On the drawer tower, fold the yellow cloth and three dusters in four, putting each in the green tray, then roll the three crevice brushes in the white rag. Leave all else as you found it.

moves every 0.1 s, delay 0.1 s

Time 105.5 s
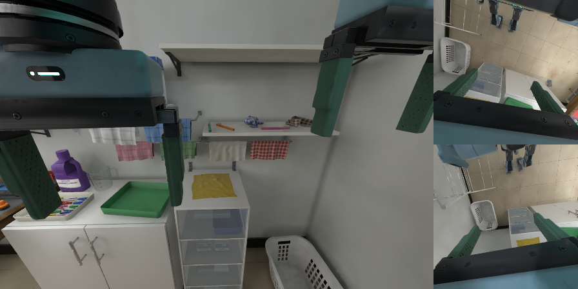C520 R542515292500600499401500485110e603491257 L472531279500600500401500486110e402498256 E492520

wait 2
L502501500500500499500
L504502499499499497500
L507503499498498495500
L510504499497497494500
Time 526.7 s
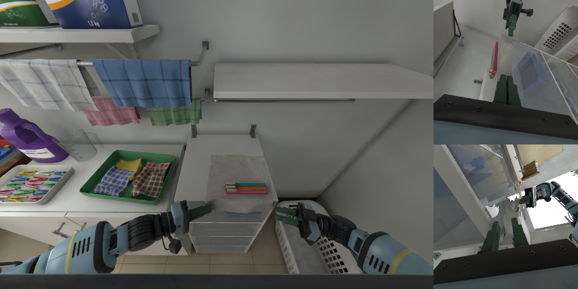C543 R551642305403500525476480405025e626601230 L492632303588523542486596478002e378604244 E500543

R492500500e495506497
R493500500e495506497
R493500500e495506498
R492500500e495506498
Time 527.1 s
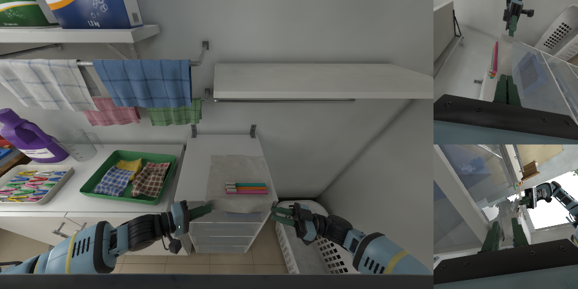C543 R548642305403500525476479405025e624603229 L492632303588523542486596478002e378604244 E500543

R492500500e495506498
R493500500e495506497
R494500500e495506497
R495500500e495505497
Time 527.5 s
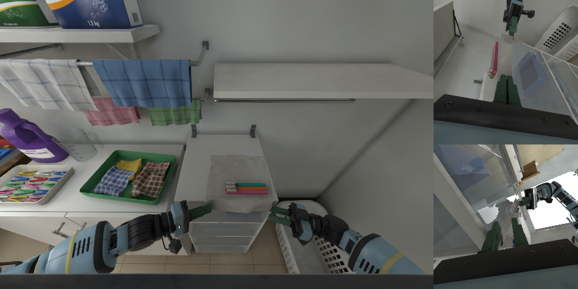C543 R545642305403500525476479405025e622606228 L492632303588523542486596478002e378604244 E500543

R497500500e496504497
R498500500
hold
hold
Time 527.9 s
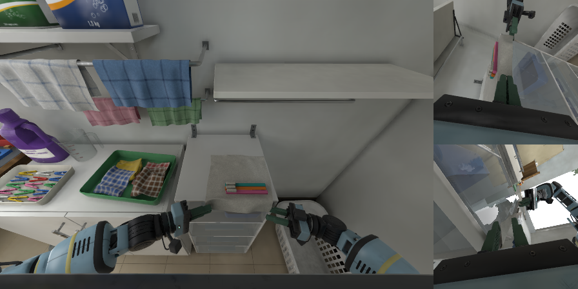C543 R543642305403500525476479405025e620608227 L492632303588523542486596478002e378604244 E500543

hold
R500500500500500500475
hold
hold
hold
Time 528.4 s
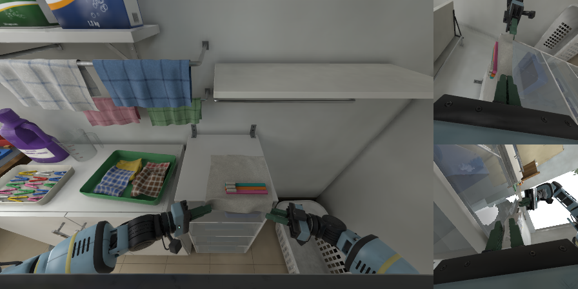C543 R543642305403500525476479405008e620608227 L492632303588523542486596478002e378604244 E500543

hold
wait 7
R500499499497500501500
R501498498494499502500e500501498
R501496498490499502500e499502496 L500499500499500500500
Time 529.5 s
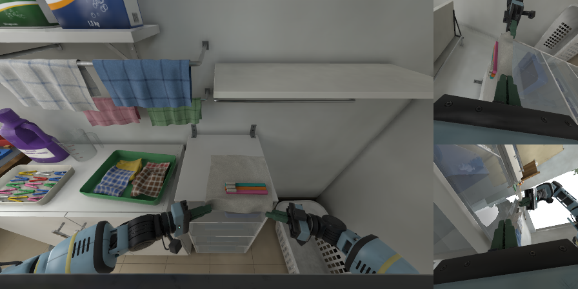C543 R543642305403500525476477406002e620608227 L492632303588523542486596478002e378604244 E500543

R500495497487499503500e498502495
R500495497486499504500e499500495 L500498499498501499500
R500495496485499504500e499501496 L500499499
R500494497484499504500e499501496 L500498500498501500500
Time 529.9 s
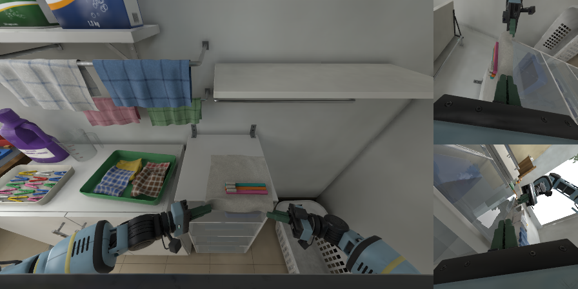C543 R543640304403500523479461411002e620608225 L492631303588523541486596476002e377603245 E500543

R501494498484499504500e499501496 L500498499
R501495498484498504500e499501497 L499498500499500500500
R500495498484498504500 L499499500498500499500
R500494498484498504500 L500498500
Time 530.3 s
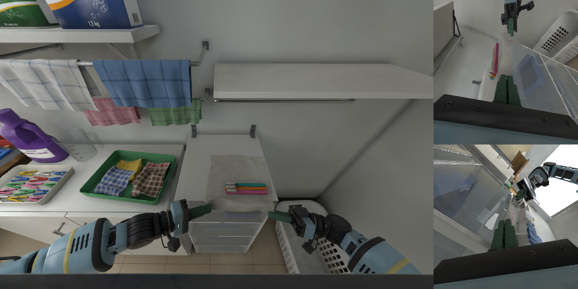C543 R544638302402500521483439422002e620608223 L492631303588524540486596474002e376602246 E500543

R501494499484499504500e503497500 L500498500499501500500
R501494499484499503500e501499499 L500498500498501500500
R501494500484499503500 L500498500497500499500
R501494500484499503500 L500497501497500499500
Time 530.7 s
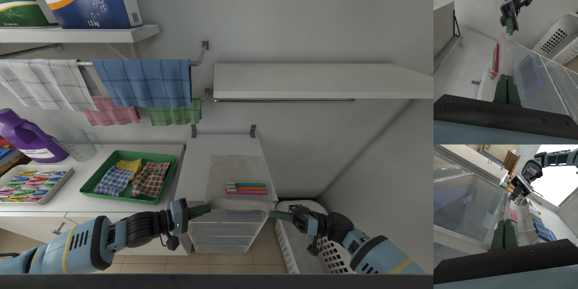C543 R544635302402500519488422439002e621607223 L492630303589524539486595472002e376600248 E500543

R500494500484498503500e503497502 L500497500496501499500
R500493500484498503500e500500501 L499497500496501499500
R501493501485499503500 L499497500497501499500
R501494500484499503500 L500497500497501499500
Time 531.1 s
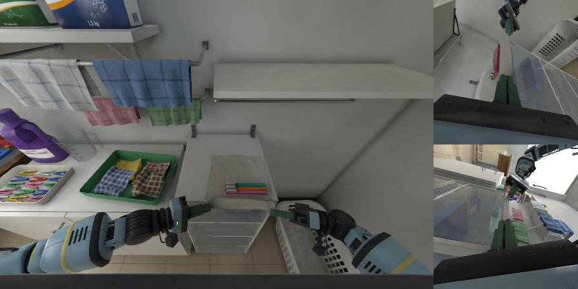C543 R544632302401500517493409459002e622606224 L492629303590525537488594467002e375598250 E500543

R501494500484499503500 L500498501497500499500
R501493500484498503500e503496503 L500497501497500500500
R500493500484498503500e500500501 L500497500497501500500
R500494500484499503500 L500496500497501499500
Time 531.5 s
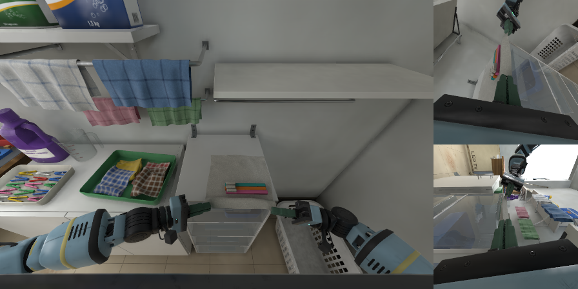C543 R544630302401500515497402482002e624604226 L492628303590525535488592463002e374596252 E500543

R500494500484499503500 L499497500496500499500
R501493500484499503500e503497502 L500496501495500499500
R501494500484499502500e500500500 L500497501494500498500
R501494501484499502500 L500496501493499498500
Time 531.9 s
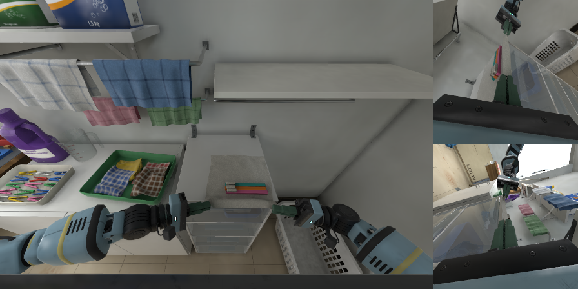C543 R545627302401500513501400506002e625603226 L492626303591526533489590458002e373593255 E500543

R500493502484499502500 L500495502493499498500
R500493503484499502500e502497504 L500495502492499498500
R501493504484499502500e499501502 L500494503491499498500
R501494504484499502500 L500494504491499497500
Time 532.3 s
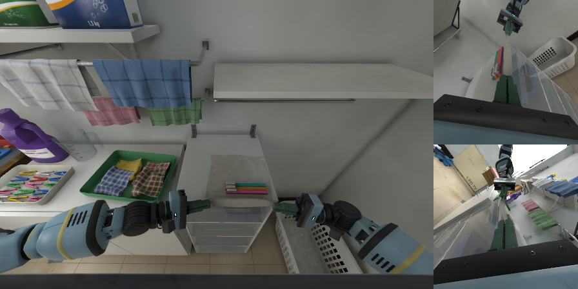C543 R545624303401500512503405530002e626602227 L492624304591527531493585448002e373590257 E500543

R500494505484499503500 L500494505492498497500
R501493506484500502500e501498505 L500495505492498498500
R501494505484500502500e499501503 L500495504491499498500
R500495505484499502500e500500505 L500494505491499497500
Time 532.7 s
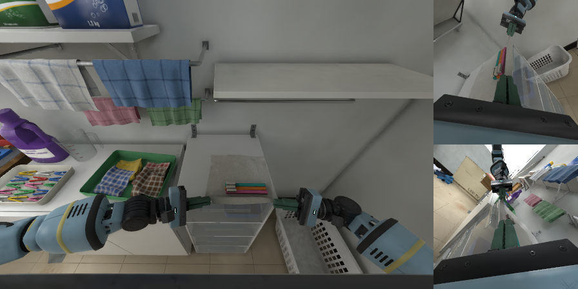C543 R545621305401500511505415552002e626601229 L492622306592527530497578437002e373587260 E500543

R500495506484499502500 L500495505491499497500
R501495506484499502500 L500496505491498498500
R501496505484499502500e500498505 L500496505491497498500
R500496505483499501500e497502504 L500497504490496497500
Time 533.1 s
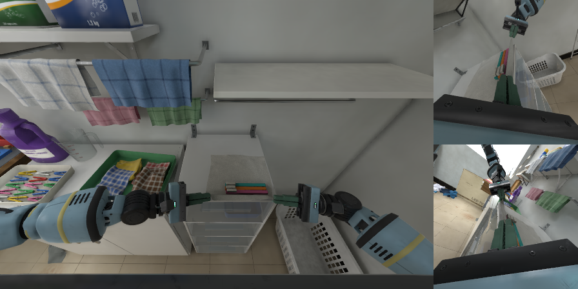C543 R545619307400500509507430571002e626600232 L492619308592527528501569428002e373581265 E500543

R500495506483500501500 L499496506491495496500
R500496507484500501500 L499498506491495496500
R500496508484499502500 L500498506490495497500
R501496508484499502500 L500497507490495497500
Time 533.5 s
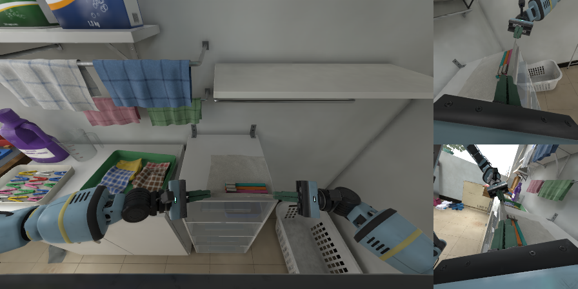C543 R545617310400501508507450586002e626600235 L492618310592527530509558419002e373583264 E500543

R501497508484500501500e499500507 L500497507490496497500
R500497508484500501500e496503506 L500497507490496496500e501501501
R500497507484499502500 L500498507490495496500e502504499
R500497508484499502500 L499498507490495497500e502506497
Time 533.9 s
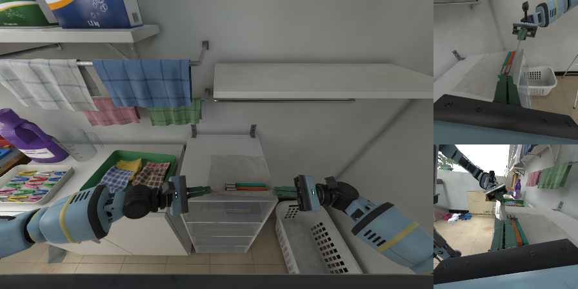C543 R545616313400500507507472596002e625600238 L492617313591527532517544412002e374587262 E500543

R500499508483499501500 L499499506491496497500e502507497
R500499507484500501500 L500499506491496497500e503506499
R500500507484500501500e497502506 L500500506491496498500e503504500
R500501507484500501500e493506505 L500500507492497498500e503502501
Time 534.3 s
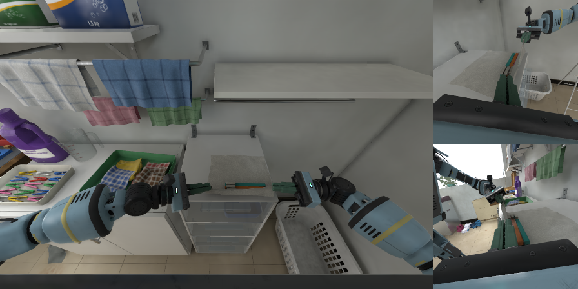C543 R545615316400500506506496600002e625599242 L492617315590528534525530408002e375589261 E500543

R500501507484499501500 L500501506493498498500
R500502508483500501500 L500501506493498498500
R500502508484500501500 L500501506492497499500
R500502507484500501500 L500501507492497499500
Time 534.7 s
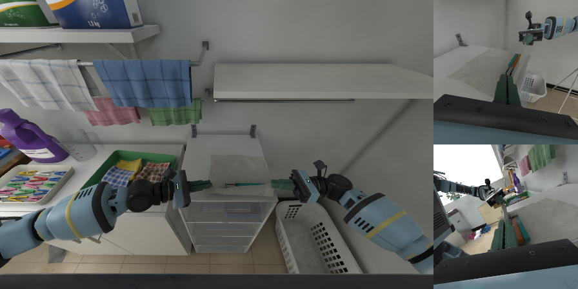C543 R545616320400500505505521598002e623600245 L492617318590529534529519406002e376590262 E500543

R500502507484499501500e496502507 L500502507492498498500
R500504507483500501500e493506506 L500502507493498498500
R500504507484500501500 L500502506493498498500
R500504507485500501500 L499502506493497499500
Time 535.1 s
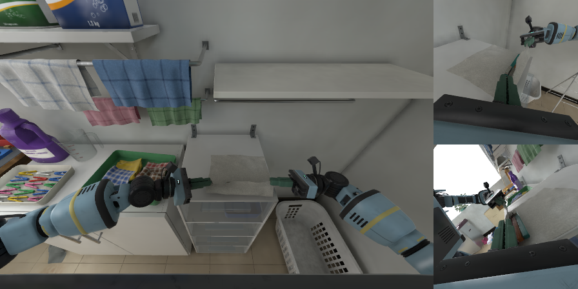C543 R545617322400500505504544590002e621601247 L492618321589531534533507406002e377590263 E500543

R500504506486499501500 L499503505493498499500
R500503505488500501500 L500503504495498499500
R500502504492500500500 L500502504496499499500
R500502502496500500500
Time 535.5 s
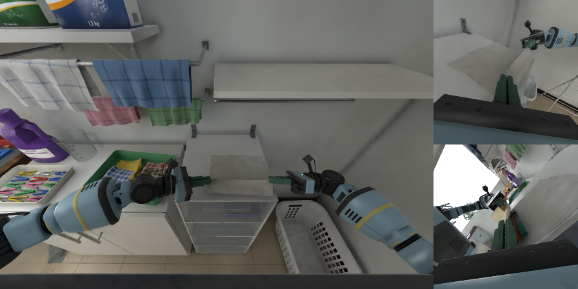C543 R545618325400500504503561579002e619601250 L492619323589532534536498407002e378590264 E500543

hold
hold
hold
R500500500497500500500 L500501500499499500500
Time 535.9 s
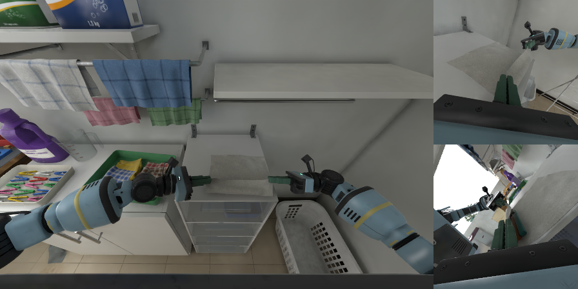C543 R545619326400500504503564577002e619601251 L492619324589532533536496407002e378590265 E500543

R500502501494500500500e497503501 L500501501498499500500
R500503503491500500500e494506502 L500502502498499500500
R500504504488499501500 L500503503497499500500
R500505504486499501500 L500504503496499500500
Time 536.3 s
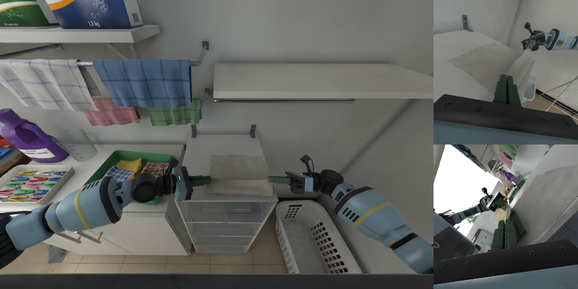C543 R545620326400501504503570571002e618602251 L492619324588533533537494407002e379590265 E500543

R500505504485500501500 L500503503496498500500
R500505504485500500500 L500504503496498501500
R499505504485500500500 L500504503496498501500
R500505505485499501500 L500504504496499500500
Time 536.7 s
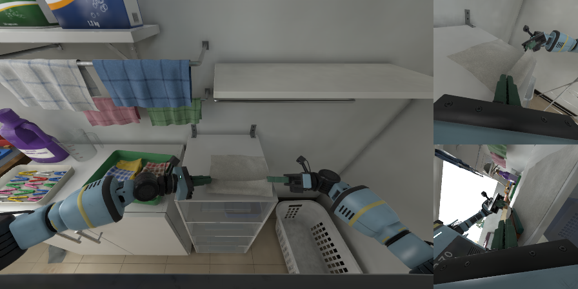C543 R545622328400500503502584555002e617602254 L492621325587536533539489409002e380591265 E500543

R500505504485499501500 L500504503496499500500
R500504504486500501500 L500503503496499500500
R500505503488500500500 L500503503496498500500
R500504503490500500500 L500503502
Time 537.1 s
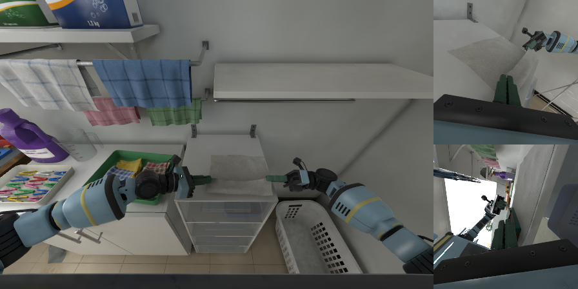C543 R545624330400500502501594535002e615602256 L492623327587538533541484410002e381591266 E500543

R500502503493500500500 L500502502498499501500
R500501501496500500500
hold
R500500500
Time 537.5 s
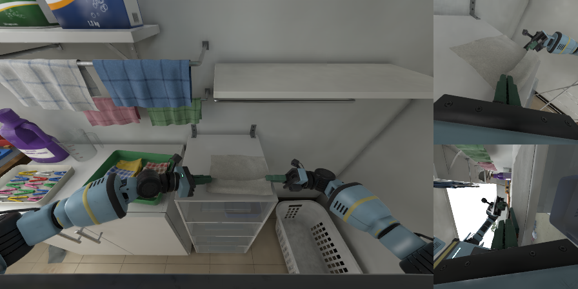C543 R545625331400500502501597524002e615602258 L492623328586539533543481412002e381592267 E500543

hold
R500500500500500500510 L500500500500500500511
hold
R500499500
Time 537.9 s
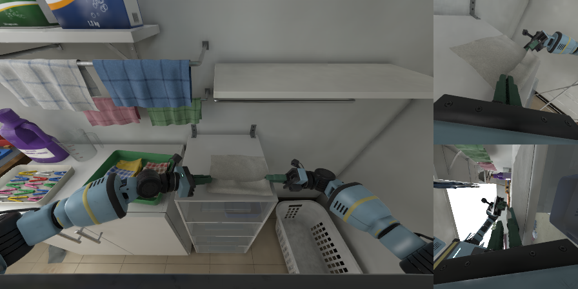C543 R545625331400500502501597524012e615602258 L492623328586540533543481412010e381592267 E500543

hold
R500499500
hold
hold
hold
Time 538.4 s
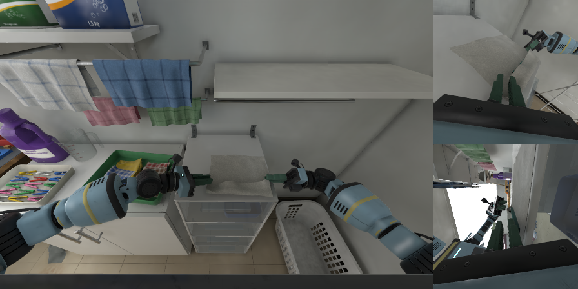C543 R545624331400500502501597524012e615602258 L492623328586540533543481412013e381592267 E500543

R502500500 L498500501
R503500501 L497500502
R505500502 L495500503500500499500
R506499501500499501500 L494499504
R507499501 L493499504501501500500
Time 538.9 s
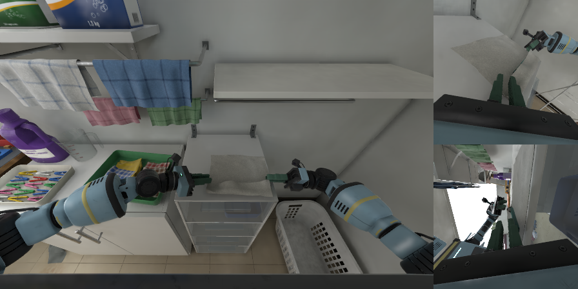C543 R546625331400500502501597524012e615601258 L491624328586539533543481412013e381591267 E500543

R508500501 L493498503
R508499500 L493498503501502501500
R508499500 L492498502501502502500
R507500500 L492497502502502502500
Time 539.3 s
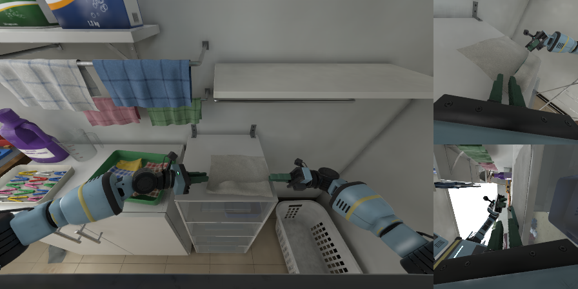C543 R549624331400500502500597524012e615601258 L488623330586539532541482411013e379590266 E500543

R507500500500500500503 L493496502502502502500
R506499499 L493496502502502502500
R506499499 L494495501501502502500
R505499499 L495496500501502501500
